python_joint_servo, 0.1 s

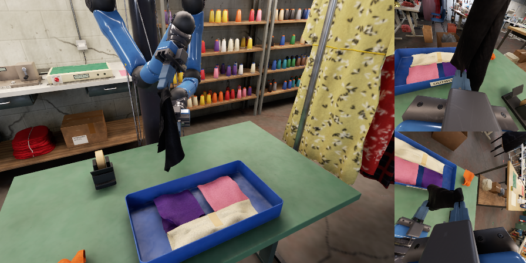R joints -26 33 105 -47 -111 -30, 616 -122 353, 51 -51 -69, 26 -68 69, 2. L joints -33 8 91 -18 -29 19, 613 -95 165, 86 -39 -33, -41 -91 0, 2. Torso joints 716. Base. Camera 1226 -292 548, -79 36 -49, 42 91 -1
right.servo_j([-0.456, 0.581, 1.825, -0.817, -1.936, -0.525])
right.gripper.move(0.002)
left.servo_j([-0.583, 0.142, 1.580, -0.315, -0.508, 0.330])
left.gripper.move(0.002)
torso.move(0.716)
base.move(0.000, 0.000, 0.000)

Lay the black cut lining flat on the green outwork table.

right.servo_j([-0.451, 0.579, 1.833, -0.801, -1.937, -0.553])
right.gripper.move(0.003)
left.servo_j([-0.566, 0.139, 1.603, -0.253, -0.543, 0.230])
left.gripper.move(0.003)
